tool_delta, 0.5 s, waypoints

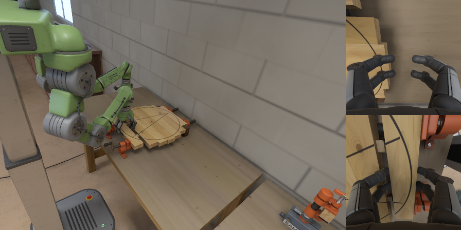R -200 726 953, 2 100 1, -77 2 -64, 56, tips 18 -36 146, 18 36 146, -18 36 146, -18 -35 146. L -259 686 1244, 0 100 0, -64 0 77, 32, tips 18 24 131, 18 -24 130, -18 -24 131, -18 24 131. Base. Camera 807, 7 52 85, 99 -13 0

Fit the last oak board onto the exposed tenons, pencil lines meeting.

R500500498507500500507t500497500i500503500m500503500r500495500 L500500500500500500499i500500500m500499500r500501500 B500500500
